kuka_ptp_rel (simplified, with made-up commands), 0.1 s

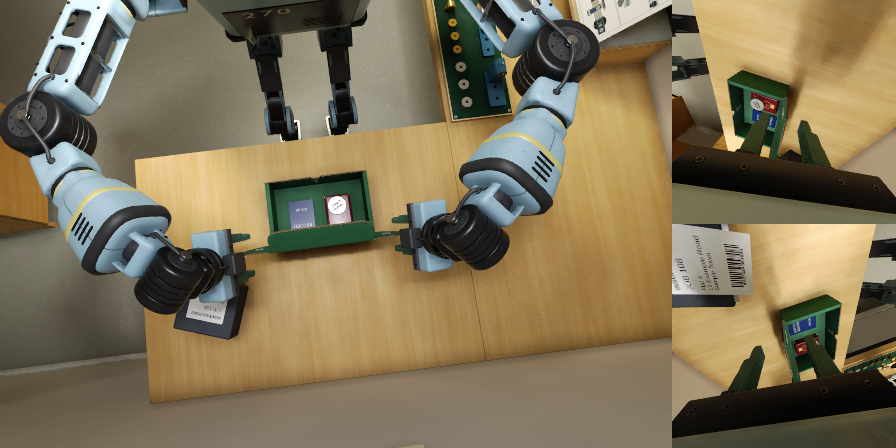R joints 117 29 -86 70 -68 93 -45, 569 -147 1056, -17 31 -94, -98 1 18, 57. L joints 118 29 -89 70 -65 90 -47, 568 142 1056, -17 -32 -93, 98 -1 -17, 41. Torso joints 447. Base. Camera 635 16 1827, -13 1 -99, 14 99 0

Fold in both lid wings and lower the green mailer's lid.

R: PTP_REL {A1 -0.08, A2 -0.10, A3 -0.06, A4 -0.09, A5 0.07, A6 0.09, A7 0.05}
R: GRIP(53.1)
L: PTP_REL {A1 -0.03, A2 -0.05, A3 0.00, A4 0.01, A5 -0.03, A6 -0.06, A7 0.02}
L: GRIP(36.7)
